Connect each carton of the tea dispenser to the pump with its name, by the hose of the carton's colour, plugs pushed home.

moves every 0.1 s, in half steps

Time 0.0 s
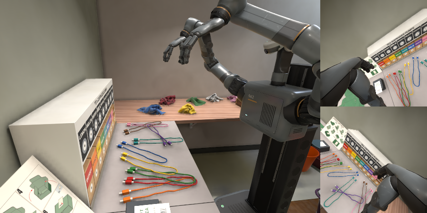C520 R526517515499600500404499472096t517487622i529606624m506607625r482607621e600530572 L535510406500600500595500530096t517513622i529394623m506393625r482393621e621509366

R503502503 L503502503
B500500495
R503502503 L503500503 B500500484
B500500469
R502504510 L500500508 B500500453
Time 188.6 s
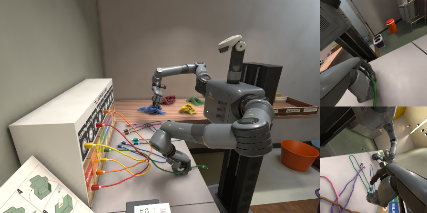C520 R494598537466590474538488408013t517526624i525567625m506543574r487540567e580542596 L528641412501600499409500458000t516459608i524450609m506455565r487458558e563556360

hold
hold
hold
Lt502497498i500503498m500501501r500500501
Lt501505500i500495499m500501505r500501504
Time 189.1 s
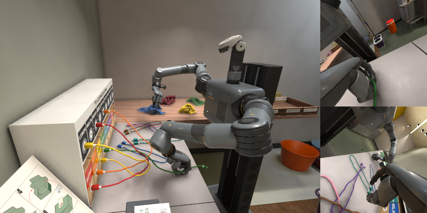C520 R494598537466590474538488408013t517526624i525567625m506543574r487540567e580542596 L528641412500600499409500458000t516459608i524450609m506455565r487458558e563556360

Lt501512500i501487500m500501508r500501505
Lt501515501i502485500m500501508r500501506
Lt500514501i501487500m500500505r500501505
Lt500509499i500494500
Lt500506498i500499500
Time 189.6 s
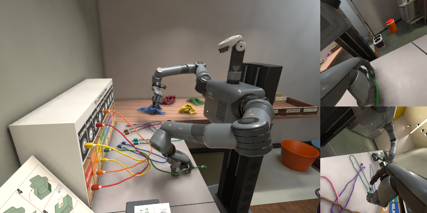C520 R494598537466590474538488408013t517526624i525567625m506543574r487540567e580542596 L528641412500600499409500458014t517476608i526433609m506457574r487460566e563556360

Lt501503498r500500501
Lt501498499
Lt501494500i500503499m500500497r500500497
hold
Lt500496500m500500497
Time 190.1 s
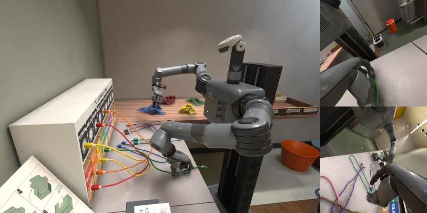C520 R494598537466590474538488408013t517526624i525567625m506543574r487540567e580542596 L528641412500600499409500458011t518474607i526435608m506456572r487460564e563556360

L499492501t500497500m500500497r500500497
L499472501i500501500m500500497
L499456504m500500497r500500497
L499448504m500500499r500499499
L499452501t500501500m500500501r500499500
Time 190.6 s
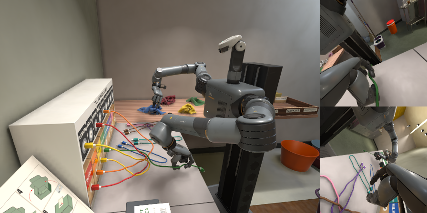C520 R494598537466590474538488408013t517526624i525567625m506543574r487540567e580542596 L528631412500600499409500458007t518471607i525437608m506456568r487459561e565553359

L499458501m500500502r500500502
L499472501m500500502
Li500500501m500500502r500500502
Lm500500502r500500502
Lm500500502r500500502
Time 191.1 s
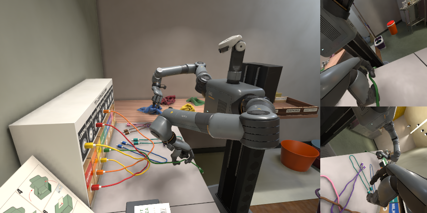C520 R494598537466590474538488408013t517526624i525567625m506543574r487540567e580542596 L528626412500600499409500458008t518471607i525437609m506456571r487459563e566550358

hold
Lm500500501r500500501
Lm500500501
Lt500498500i500502499
Lt500497499i500503498m500500497r500500498
Lt500496499r500500497
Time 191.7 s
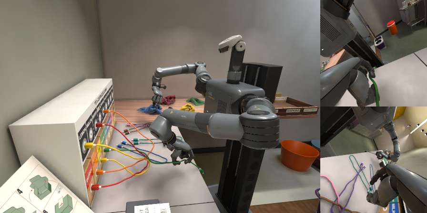C520 R494598537466590474538488408013t517526624i525567625m506543574r487540567e580542596 L528626412500600499409500458007t517471607i525438609m506456573r487459565e566550358

Li500502499m500500497
L497494503500498500500m500500497r500500497e524488489
L496482504500494500500i500502500m500500497r500500497
L493466504500490500500t500499500m500500497
L493456504500488500500t500498500i500502500r500499498
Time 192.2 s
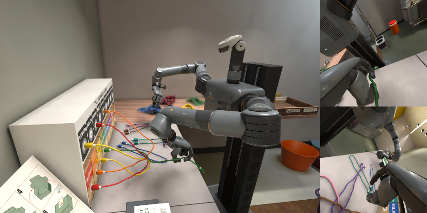C520 R494598537466590474538488408013t517526624i525567625m506543574r487540567e579541596 L527623412500600499410500456002t517467606i525440607m506456568r487459560e567548358

L487452505500484500500i500502500m500499498
L481454509500480500500i500502500r500499499
L478466509500474500500t501498500i500502500
L478482509500468500500i500502500
L478496509500464500500t501498500e531492488
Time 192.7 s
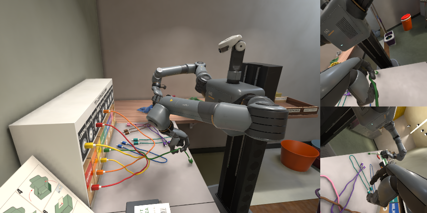C520 R494598537466590474538488408013t517526624i525567625m506543574r487540567e579541596 L523611413500600499420500440000t518465606i525443608m506455565r487458558e569544358

L476504511500464500500t500498500i500502499
L476510511500464500500t500498500i500502499
L478512509500464500500t500498500
L478520506500468500500i500502500
L479534502500474500500t500498500
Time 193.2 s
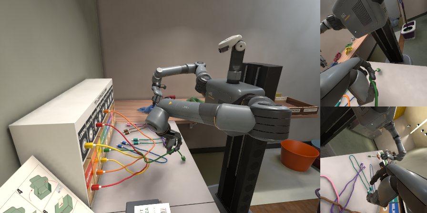C520 R494598537466590474538488408013t517526624i525567625m506543574r487540567e579541596 L517613415501600499447500415000t518463606i525445607m506455565r487458558e571544357

L483548495499480501500i500502500
L488558489499486501500t500498500
L494562486501490501500i500502500e524514486
L495564485501490501500t500498500
L494558486499492501500i500502500
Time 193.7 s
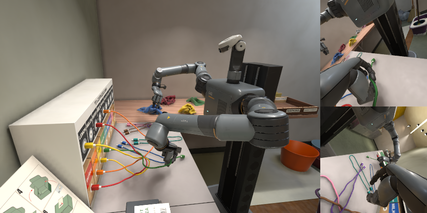C520 R494598537466590474538488408013t517526624i525567625m506543574r487540567e579541596 L514628412501600499459500409000t517461607i524447608m506455565r487458558e571549356

L495554487500492500500t501498499
L497538492t501498499i500502499
L499518499i500502499
Lt500498499
hold
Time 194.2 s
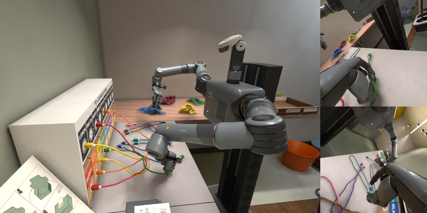C520 R494598537466590474538488408013t517526624i525567625m506543574r487540567e579541596 L514636410501600499462500408000t518460607i524448608m506455565r487458558e570553356

L499502501
hold
hold
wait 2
Lt500501503i500496506
Lt499516514i502479517m500501503r500500501
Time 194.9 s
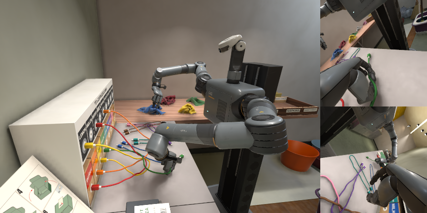C520 R494598537466590474538488408013t517526624i525567625m506543574r487540567e579541596 L514636410501600499462500408000t517460607i524448609m506455565r487458558e570553356

Lt495537517i503459517m500500506r500501504
Lt501544512i504456509m500500506r500502506
Lt503534503m500500506r500502507
Lt503521497m500500505
Lt502513496i501492497m500500503r500500503
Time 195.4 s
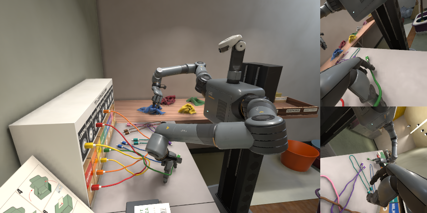C520 R494598537466590474538488408013t517526624i525567625m506543574r487540567e579541596 L514636410501600499462500408064t517508623i529399625m506456574r487460566e570553356

Lt501510497i501493498
Li501495499
Li500498500
hold
Lt500499500
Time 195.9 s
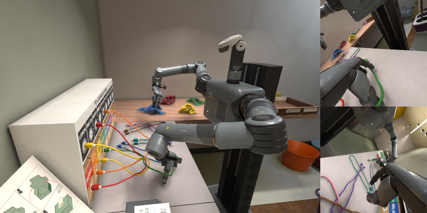C520 R494598537466590474538488408013t517526624i525567625m506543574r487540567e579541596 L514636410501600499462500408076t518518620i529394623m506456575r487460567e570553356

Lt500498500
Lt500497501
Lt500496502
hold
hold
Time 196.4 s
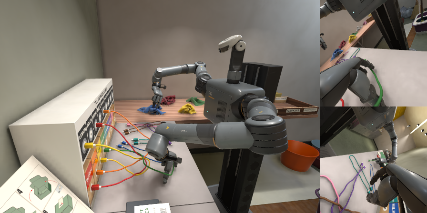C520 R494598537466590474538488408013t517526624i525567625m506543574r487540567e579541596 L514636410501600499462500408072t517513622i529394623m506456575r487460567e570553356

hold
Lt499500500
hold
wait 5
Lt501500500
hold
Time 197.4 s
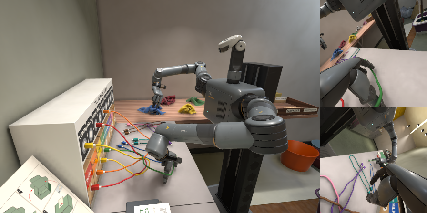C520 R494598537466590474538488408013t517526624i525567625m506543574r487540567e579541596 L514636410501600499462500408071t517513622i529394623m506456575r487460567e570553356

hold
hold
hold
hold
hold
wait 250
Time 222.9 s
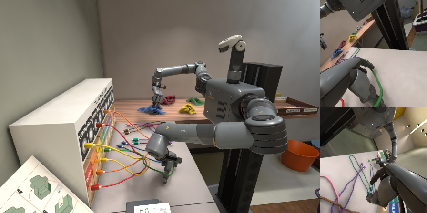C520 R494598537466590474538488408013t517526624i525567625m506543574r487540567e579541596 L514636410501600499462500408071t517513622i529394623m506456575r487460567e570553356

L502490510500508500500t500494502i499509502
L505480515500516500500t500488502i499515502
L505474518499520501500t500486501i499516501
L505476518500522500500t500489500i499512500
L505476518500522500500t500491500i499511500
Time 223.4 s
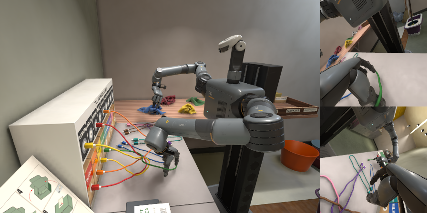C520 R494598537466590474538488408013t517526624i525567625m506543574r487540567e579541596 L515631413500600499449499414048t517498624i527412625m506456575r487460567e568551357

L505476518499522499500t500489500i499512500
L508474518499522499500t500488500i499512500
L506476520500524500500t500490500i499512500e507486498
L506478522500524500500t500492500i499510500
L507482525500526500500t500493500i500506500
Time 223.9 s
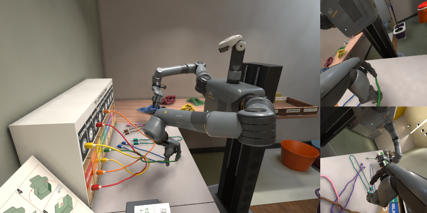C520 R494598537466590474538488408013t517526624i525567625m506543574r487540567e579541596 L517624417500600499432499426024t517483624i526430625m506456575r487460567e564549360

L507488528500530500500t500492500i500503500
L505494530500534500500t500500499i500504499r500500499
L507500531500536497500t500496499i499509498m500500498r500500498
L507504531499536499500t500496500i500501500m500501500r500499500
L505510532500534500500t500496500i500501500r500499500e490502507
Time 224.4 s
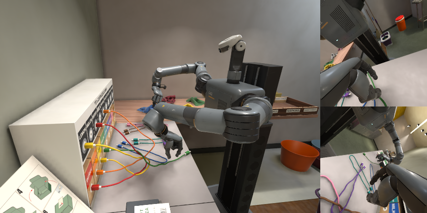C520 R494598537466590474538488408013t517526624i525567625m506543574r487540567e579541596 L519622425500600499413499451013t517476623i525438624m506456574r487460566e556550365

L504514531500532500500t500499500i501495501m500500501r500500501e490502507
L505516530500532500500t499499500e492506506
L505516530500532500500e492510506
L505518530500530500500t500499500e492510506
Re503502500 L504516528500528500500e496506504
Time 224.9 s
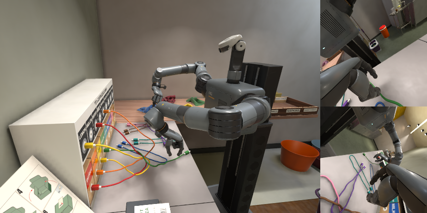C520 R494598537466590474538488408013t517526624i525567625m506543574r487540567e579541596 L520625432500600499403499476013t516474623i525433625m506456575r487460567e548552373

L502510518500518500500
hold
hold
L499502501
hold
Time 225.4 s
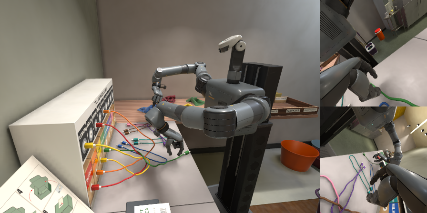C520 R494598537466590474538488408013t517526624i525567625m506543574r487540567e580542596 L521626434500600499401500487013t517474623i525433625m506456575r487460567e546553375

hold
L513500515513516495500
L531496529524534492500
L538494535529540489500
L538494535529540486500
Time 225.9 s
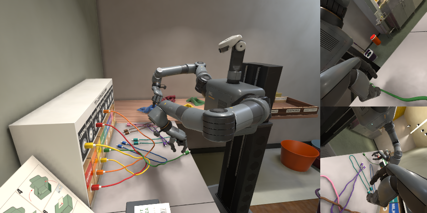C520 R494598537466590474538488408013t517526624i525567625m506543574r487540567e579542596 L527625439506599512400505506013t517474623i525433625m506456575r487460567e546555375

L535496536531538485500e511514485
L535496536530538482500
L532498533529538481500
L528502532528536479500
L521518528526534478500
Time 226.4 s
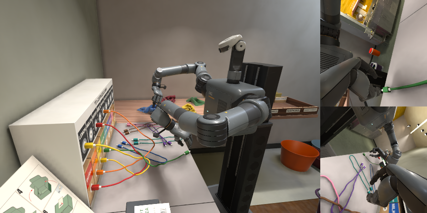C520 R494598537466590474538488408013t517526624i525567625m506543574r487540567e579541596 L538624449532588534412515546013t517474623i525433625m506456575r487460567e543562379

L514538524523532478500
L508548518515520487500e506532497
L502548513
L499532507
L500516503
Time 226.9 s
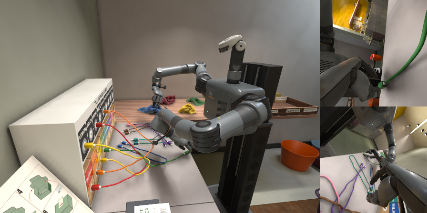C520 R494598537466590474538488408013t517526624i525567625m506543574r487540567e579541596 L540634453544582537420517558013t517474623i525433625m506456575r487460567e540571385

L499506501
hold
hold
L496512504500508500500
L493520504500516500500
L496522504
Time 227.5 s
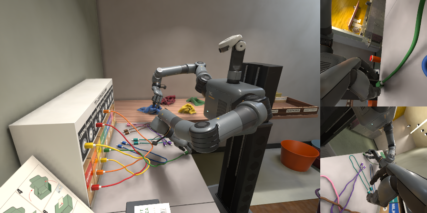C520 R494598537466590474538488408013t517526624i525567625m506543574r487540567e579541596 L540636453546582535423516562013t517474623i525433625m506456575r487460567e539573387

L499520504
L502514504
L500508503
hold
hold
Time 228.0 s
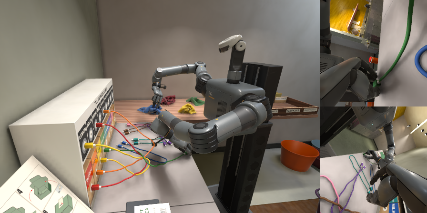C520 R494598537466590474538488408013t517526624i525567625m506543574r487540567e579541596 L540638453546582534424516563012t516473623i525433625m506456575r487460567e539574387

hold
Lt502501501
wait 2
L500504503t501496500i499505500
L500504503499502499500t501495500
Lt501495500i500505500
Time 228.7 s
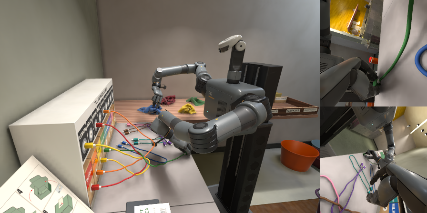C520 R494598537466590474538488408013t517526624i525567625m506543574r487540567e579541596 L540638453546582534425517564007t516470624i525437625m506456575r487460567e539574388

Lt501495500i500505500
Lt501495500i500505500
Lt501500500
Lt501493498i499507498m500500499r500500499
Lt502486496i499513495m500500497r500500497
Lt503483494i499514493
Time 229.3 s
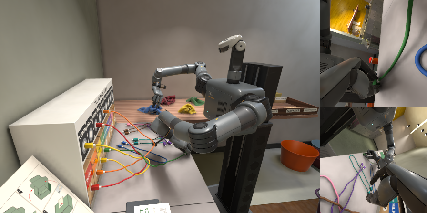C520 R494598537466590474538488408013t517526624i525567625m506543574r487540567e579541596 L540638453547582533425517564002t516467624i525441625m506456574r487460566e539574388

L497502503t502490497i499509496m500500497r500500497
Lt503493498i500507498m500500497r500500497
Lm500500497r500500497
Lm500500497r500500497
Li499508497m500500497r500500497
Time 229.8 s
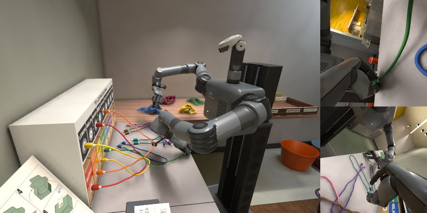C520 R494598537466590474538488408013t517526624i525567625m506543574r487540567e579541596 L540638453547582533425517564002t516467623i525440625m506456569r487460561e539574388

hold
Lm500500497r500499498
hold
hold
Lm500499498r500499499
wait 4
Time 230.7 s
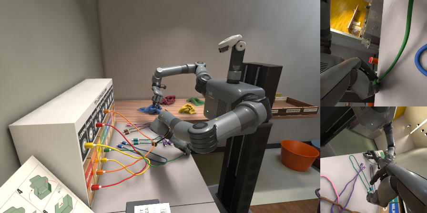C520 R494598537466590474538488408013t517526624i525567625m506543574r487540567e579541596 L540638453547582533425517564002t516467623i525441625m506455564r487458557e539574388

R478504488507504498500 L499482501
R458506475514508499500 L499460501499496501500e516470463
R442508460518510501500 L499444499499482507500e528452441
R435508453518510501500 L500438497499466510500t502491497i499509496r500499499e543450425
R432508450518510501500 L501436496499454513500t502492498i499509497e559450413
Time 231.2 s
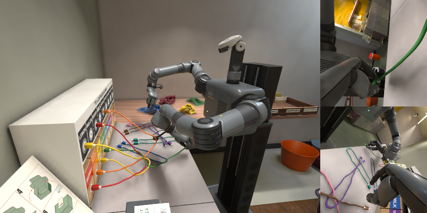C520 R483599529465593488532499405013t517526624i525567625m506543574r487540567e567539596 L540627453538584538416514553002t516467623i525441625m506455564r486458557e541566382

R433508451517508502500 L501440493498450514500t502490497i499510496e569446408
R442508460516506504500 L498446490496446516500t503488497i499512496
R454506471510504504500 L491452489498446514500t503486496i499514495
R471504487506502503500 L482456484498446514500t504485495i499515494
L475458480498446514500t503487496i499514495e598452433
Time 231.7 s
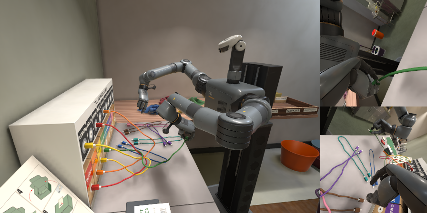C520 R470600520464593500527511404013t517526624i525567625m506543574r487540567e550537592 L537612449504588546400501507002t515466623i525441625m506455564r486457556e556555365

L467462474499446513500t503492498i499508497
L458464472499446513500t503494498i499507497
L448468465498446511500
L441470461499446510500
L432472459500444511500e584474472
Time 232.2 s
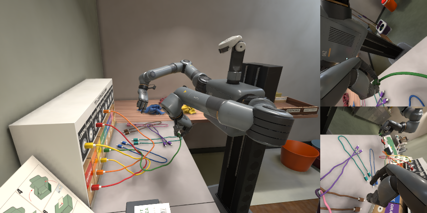C520 R470600520463593500527511404013t517526624i525567625m506543574r487540567e551538592 L525602440471588539410489457003t516467623i525441624m506455564r486457556e573546356

L428474457500444511500e580476476
L425474455502446510500e569482482
L422476455503446508500t502490498i499509497
L419474455503444508500t502492498i499507498
L419476455506444508500t502491498i499508497
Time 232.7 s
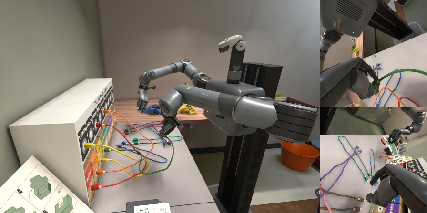C520 R470600520463593500527511404013t517526624i525567625m506543574r487540567e551537592 L504594426449584519444484419002t516467623i525441624m506455564r486457556e582542354

L418474456507444507500t502490497i499510496
L416474458507444507500t502488497i499512496
L415474456509446505500t503486496i499514495e521490498
L414474458513446504500t503485495i499515494
R497502503 L412474459514446502500t504483495i499517493
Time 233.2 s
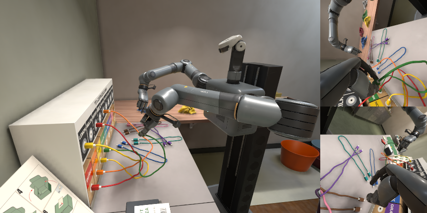C520 R470600520463593500527511404013t517526624i525567625m506543574r487540567e551538592 L482586413440580497492491401002t515466623i525441624m506455564r486457556e582540354

L412476459517446502500
L412478462520448502500
L414482466521450501500e489500503
L417486472521456501500e483500506
L420488477518464501500e483504506
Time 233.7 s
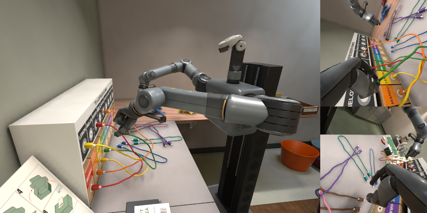C520 R470600520463593501527511404013t517526624i525567625m506543574r487540567e550537592 L461580402444582486535507406001t515466623i525441624m506455564r486457556e574539357

L433494484511478500500
L447498492504492501500
L467504500
L485502502t504489497i499512496
Lt503494498i499507497
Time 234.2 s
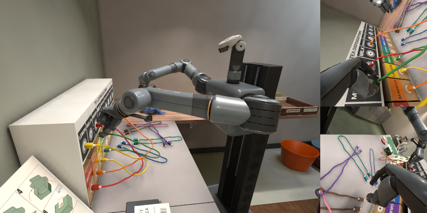C520 R470600520463593501527511404013t517526624i525567625m506543574r487540567e550537592 L447579398446582485547514413001t515466623i525441624m506455564r486457556e566541361

hold
L500504506i499508497
hold
hold
hold
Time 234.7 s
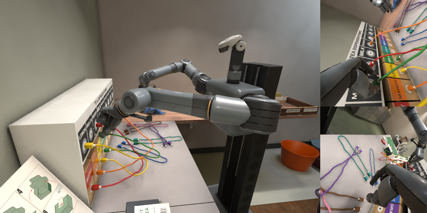C520 R470600520463593500527511404013t517526624i525567625m506543574r487540567e550537592 L447579398445582485546514413003t516467623i525441624m506455564r486457556e566541361

hold
hold
L500502506
L503502506
hold
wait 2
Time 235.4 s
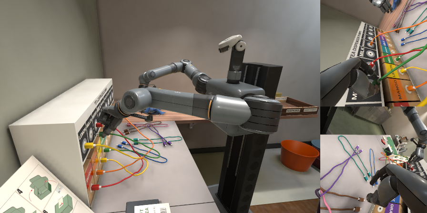C520 R470600520463593500527511404013t517526624i525567625m506543574r487540567e550537592 L448578398445582485546514413003t516467623i525441624m506455564r486457556e566541361

L494504503500508503500
L492504500500514506500
L492506500499518507500
L492504500499518507500
L490504502
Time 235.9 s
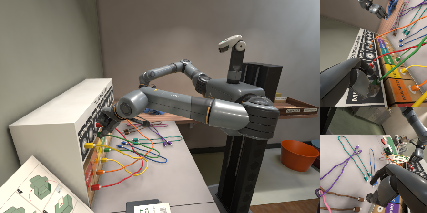C520 R470600520463593500527511404013t517526624i525567625m506543574r487540567e550537592 L445579398439579492534516407003t516467623i525441624m506455564r486457556e565544361

L487502502
L486502503
L487502505
L490500502
L494498503
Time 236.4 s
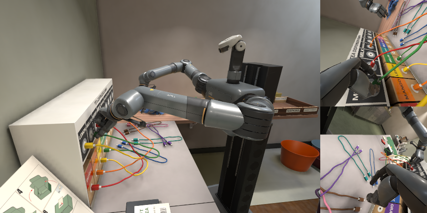C520 R470600520463593500527511404013t517526624i525567625m506543574r487540567e550537592 L443579397439579492534516407003t517467623i525441624m506455564r486457556e562546362

L494494503
L493492502t500490497i499509497
L492496503t500488497i499511497
L492500503t501487496i499512496
Lt501485496i499514495
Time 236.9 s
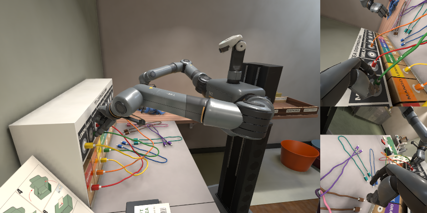C520 R470600520463593500527511404013t517526624i525567625m506543574r487540567e550537592 L442577397440579492534516407002t516467623i525441625m506455564r486457556e561545363

L493502502499500501500t502483495i499515494
Lt502482494i499516493
hold
hold
L493506502499500507500t503478492i499520491
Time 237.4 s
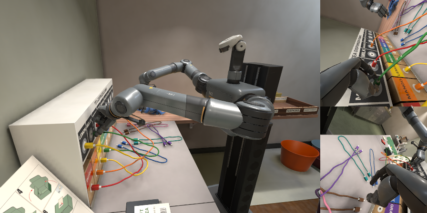C520 R470600520463593500527511404013t517526624i525567625m506543574r487540567e550537592 L442577397439579492533516407002t516467623i525442624m506455564r486457556e561545363

L493508502499502513500t503477491i498521490e526512481
L487508499499508513500e516518485
R497504503 L479504497499514510500t504477491
L472504495499518507500
L466504493499520504500
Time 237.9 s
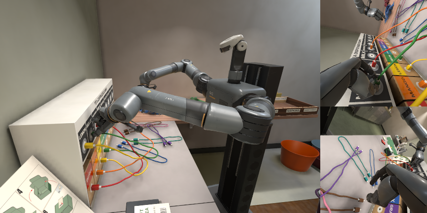C520 R471599520463593500527511404013t517526624i525567625m506543574r487540567e550537592 L441577396432574499521518404001t517466623i525442624m506455564r486457556e560549363

L463506493499516501500
L464506494500510503500
R492508503 L473504494500506503500
L474504495500498503500
L485504502499484501500
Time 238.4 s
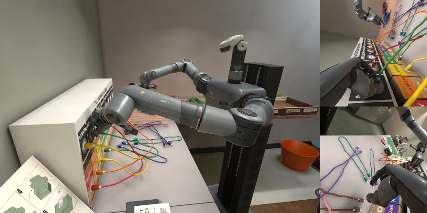C520 R471599520463593500527511404013t517526624i525567625m506543574r487540567e551537592 L439578396433574503515518403001t519465622i525440625m506455564r486457556e557552365

L497504509497472503500
L503502511499472501500
L506502511500480503500
R497504503 L505500510
L503500508500498500500t505477491
